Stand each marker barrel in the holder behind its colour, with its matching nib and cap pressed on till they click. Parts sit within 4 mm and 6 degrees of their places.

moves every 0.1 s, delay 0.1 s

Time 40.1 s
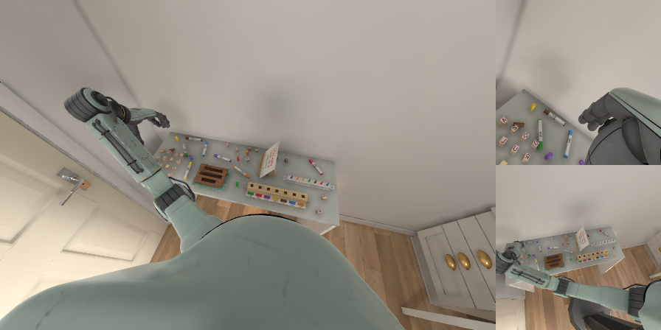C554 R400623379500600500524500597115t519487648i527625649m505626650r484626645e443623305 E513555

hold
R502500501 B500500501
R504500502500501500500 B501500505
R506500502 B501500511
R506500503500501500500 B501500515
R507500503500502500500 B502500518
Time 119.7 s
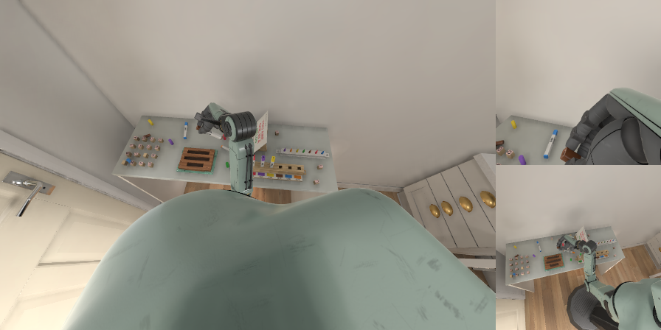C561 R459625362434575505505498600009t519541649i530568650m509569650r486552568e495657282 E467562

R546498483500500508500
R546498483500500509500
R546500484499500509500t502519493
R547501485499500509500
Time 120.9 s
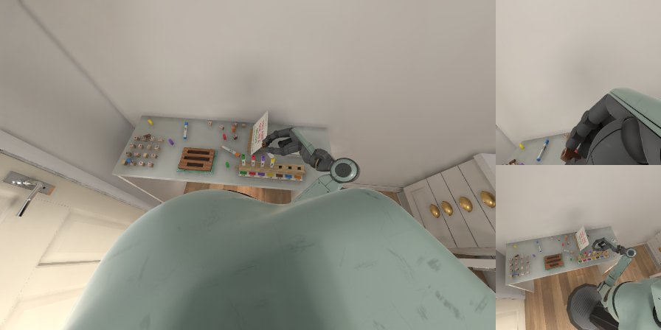C561 R519626342408540507507498600009t519541648i530568650m509569649r486552568e517659266 E467562

R542528502500500517500
R530535508501501517500
R520539511501501516500
R509537508500501512500
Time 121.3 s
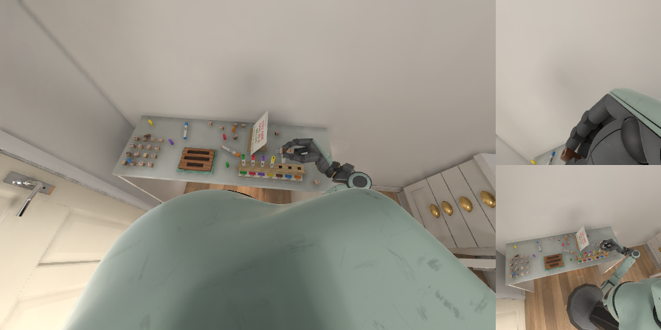C561 R540637342401512509508499600009t519541648i530568650m509569649r486552568e523657266 E467562

R503529505499501507500
R500516502
hold
R500500500500500500500
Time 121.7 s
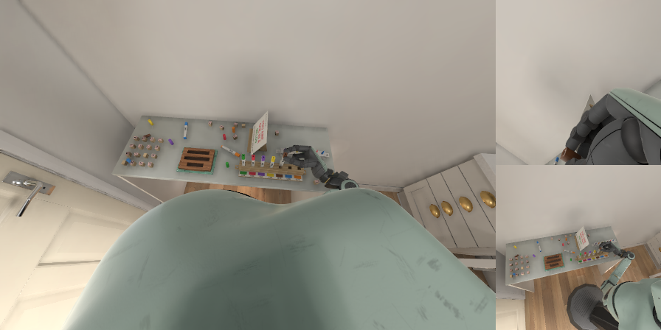C561 R542649345400499509509500600009t519541648i530568650m509569649r486552568e523657266 E467562

R500500500
hold
hold
R500500500498501500500
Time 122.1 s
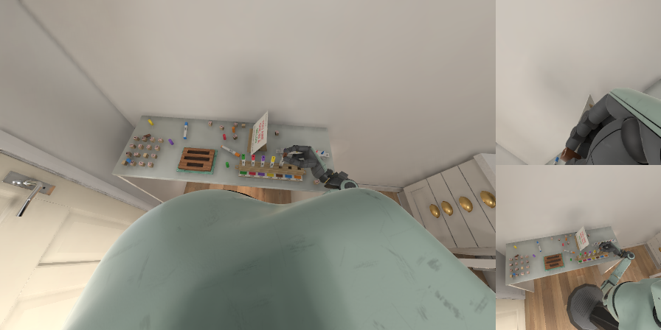C561 R542649345400499509509500600009t519541648i530568650m509569649r486552568e523657266 E467562

R500500499497501500500
R500501499496501499500
R500501499496501499500
R500501499
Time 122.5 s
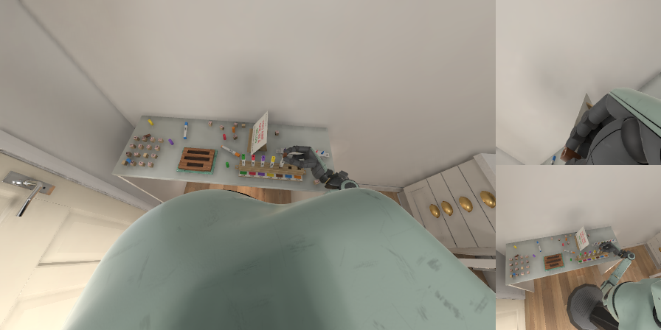C561 R542649345401501511511505599009t519541648i530568650m509569649r486552568e522657266 E467562

R500502500
R500503500
R500502500
R500503500
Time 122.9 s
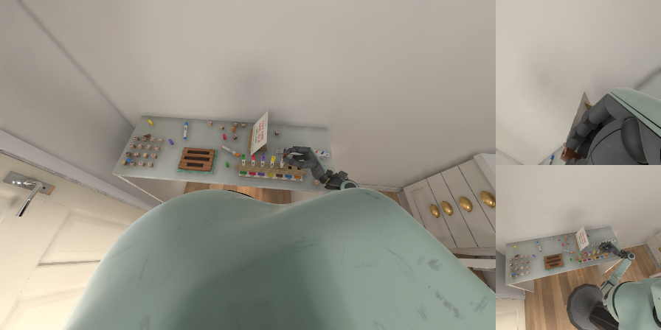C561 R542650345401501511511505599009t519541648i530568650m509569650r486552568e522657265 E467562

R500504500
R500505500
R500505500
R500505500
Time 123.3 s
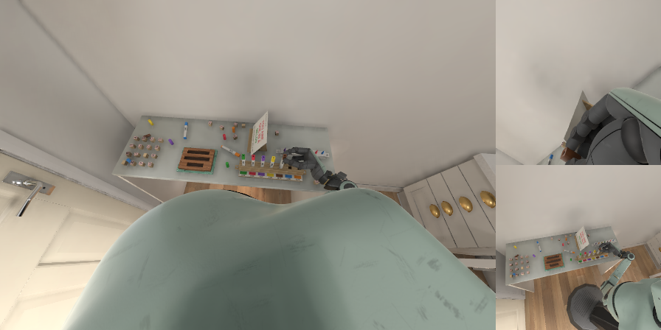C561 R542652345401501511511505599009t519541648i530568650m509569650r486552568e522657265 E467562

R500505500
R500506500
R500506500
R500505500
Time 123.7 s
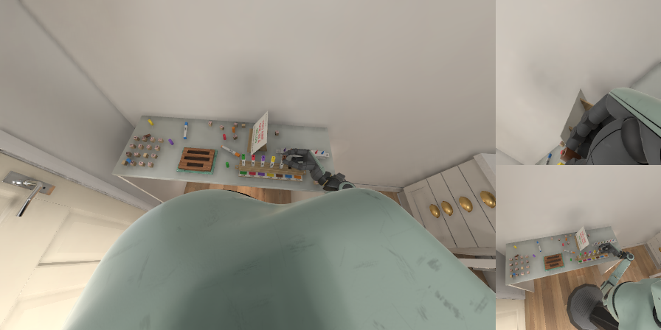C561 R542655345401501511511505599009t519541648i530568650m509569650r486552568e522657265 E467562

R500505500
R500506500
R500506500
R500504500
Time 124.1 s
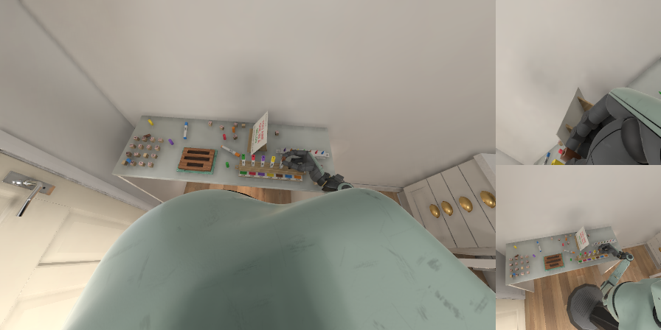C561 R542657345401501511511505599009t519541648i530568650m509569650r486552568e522657265 E467562

hold
hold
Rt502517495i499491497
Rt501508498i500496499m499496498
Rt500500499i499500500m500500501
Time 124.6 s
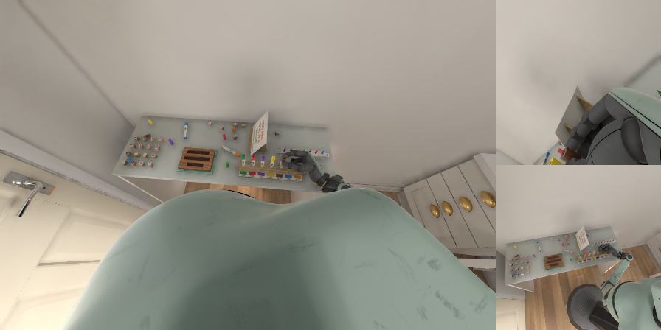C561 R542658345401501511511505599009t519541648i530568650m509569650r486552568e522657266 E467562

Rt500500499i499501500m500501500
Rt500500499
Rt501500500i500501499m500501499
Rt500499501i500502500m500502500
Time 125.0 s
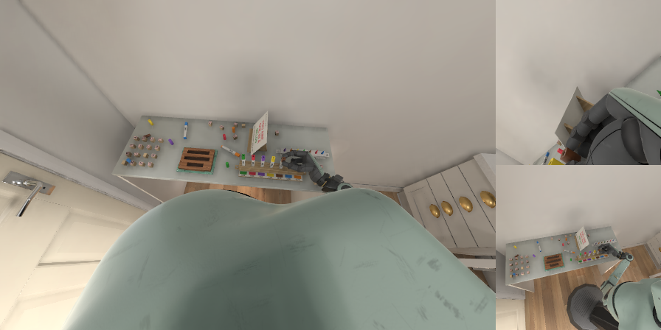C561 R542658345401501511511505599013t519538648i530569650m508571650r486552568e522657266 E467562

Rt500496501i500506500m500505500r500499501
Ri500506500r500498505
Rt500499500r500499506
Ri501502500r501499507
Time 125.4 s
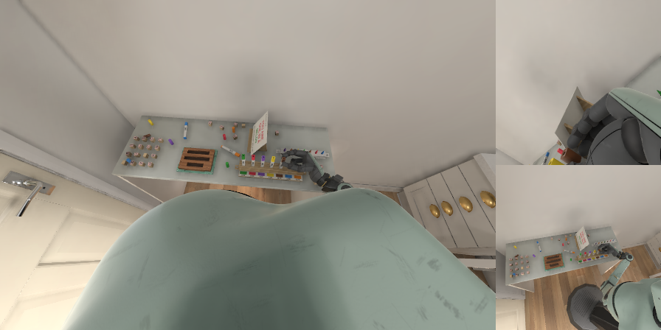C561 R542658345401501511511505599021t519535649i530575650m508575650r486551570e522657266 E467562

Rt501501500r501499506
Rr500498505
R502498500r500499503
R505495499
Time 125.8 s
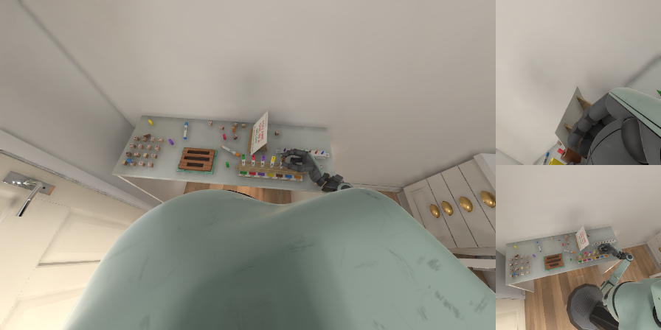C561 R542658345401501511511505599021t519536649i531576650m508576650r487549578e522657266 E467562

R510490499
R516484498499500498500
R514477499497502492500
R507470501495503484500
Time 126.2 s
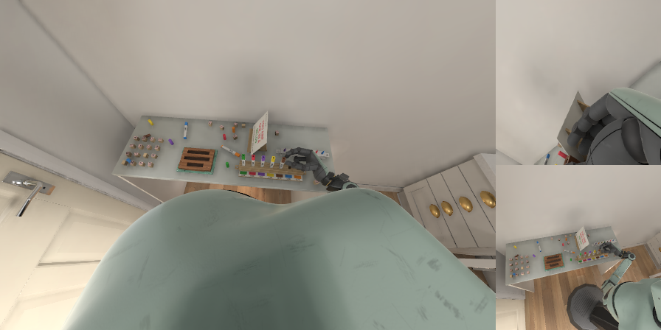C561 R547653344401502511511506599021t520536649i531576650m508576650r487548579e525656266 E467562

R495469503495504480500
R482474506495504480500
R472479509494504481500
R464483513494503480500
